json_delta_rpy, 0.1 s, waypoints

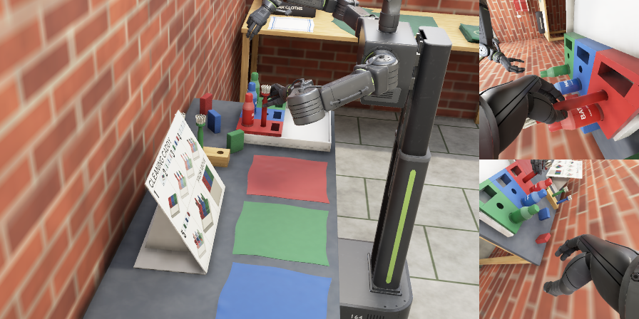R 545 -365 272, 40 -13 -91, 32 95 0, 50, tips 12 8 104, 20 70 106, 6 71 105, -8 34 55, -18 32 50. L 439 35 144, 81 -2 -58, -2 100 -7, 15, tips 11 -31 105, 19 -59 106, 3 -58 106, -10 -73 102, -23 -75 92. Base. Camera 292 1920 996, 11 -86 -50, -99 -15 4

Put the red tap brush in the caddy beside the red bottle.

{"right": {"position": {"x": 0.2, "y": 0.3, "z": 0.3}, "rotation": {"roll": -0.1, "pitch": -0.1, "yaw": -0.2}, "grip": 0.63, "thumb": {"thumb_x": 0.1, "thumb_y": -0.7, "thumb_z": -0.1}, "index": {"index_x": 0.0, "index_y": 0.1, "index_z": 0.0}, "middle": {"middle_x": 0.0, "middle_y": 0.6, "middle_z": 0.8}, "ring": {"ring_x": -0.1, "ring_y": 0.0, "ring_z": 0.0}, "little": {"little_x": 0.3, "little_y": 0.0, "little_z": 0.0}}, "left": {"position": {"x": 0.6, "y": 0.0, "z": -10.2}, "rotation": {"roll": -0.5, "pitch": -0.2, "yaw": 0.0}, "grip": 0.01, "thumb": {"thumb_x": -1.8, "thumb_y": -11.6, "thumb_z": -4.0}, "index": {"index_x": -0.3, "index_y": 3.3, "index_z": -0.5}, "middle": {"middle_x": 0.5, "middle_y": 4.8, "middle_z": -1.4}, "ring": {"ring_x": -0.1, "ring_y": -0.2, "ring_z": -0.1}, "little": {"little_x": -0.1, "little_y": -0.2, "little_z": -0.3}}, "base": {"forward": 0.5, "left": -0.4, "turn_left": 0.0}}
